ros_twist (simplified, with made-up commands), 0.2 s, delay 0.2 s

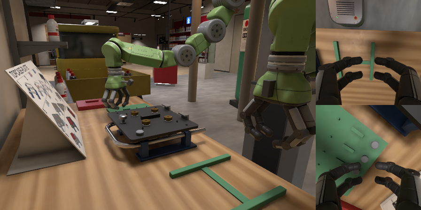R 592 -296 44, -1 1 -100, 81 59 0, 28, tips 18 -22 130, 18 22 130, -18 22 130, -18 -22 131. L 433 310 113, 0 0 -100, -1 100 0, 24, tips 18 20 131, 18 -20 131, -18 -20 131, -18 20 130. Base. Camera 818 536 302, -44 -85 -28, -89 46 0

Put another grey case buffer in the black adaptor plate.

right_twist: {linear: {x: -0.014, y: -0.077, z: -0.036}, angular: {x: 0.00, y: 0.00, z: 0.00}}
right_gripper: {position: 0.028}
right_thumb: {thumb_x: 0.000, thumb_y: 0.000, thumb_z: 0.000}
right_index: {index_x: 0.000, index_y: 0.000, index_z: 0.000}
right_middle: {middle_x: 0.000, middle_y: 0.000, middle_z: 0.000}
right_ring: {ring_x: 0.000, ring_y: 0.000, ring_z: 0.000}
left_twist: {linear: {x: -0.001, y: -0.002, z: 0.001}, angular: {x: 0.00, y: 0.00, z: 0.00}}
left_gripper: {position: 0.024}
left_thumb: {thumb_x: 0.000, thumb_y: 0.000, thumb_z: 0.000}
left_index: {index_x: 0.000, index_y: 0.000, index_z: 0.000}
left_middle: {middle_x: 0.000, middle_y: 0.000, middle_z: 0.000}
left_ring: {ring_x: 0.000, ring_y: 0.000, ring_z: 0.000}
cmd_vel: {linear: {x: 0.000, y: 0.000}, angular: {z: 0.00}}
